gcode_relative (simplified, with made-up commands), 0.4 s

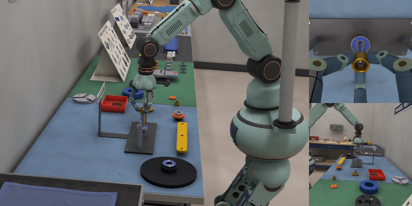R 474 189 990, 1 1 -100, 49 87 1, 22, tips 0 -19 146, 17 10 146, -16 9 146. Base. Camera 353 1841 1648, 4 -93 -36, -100 -7 6

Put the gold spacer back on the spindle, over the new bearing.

G91 G1 X0.1 Y0.1 Z-9.1 A0.0 B0.0 C0.0 S7.5
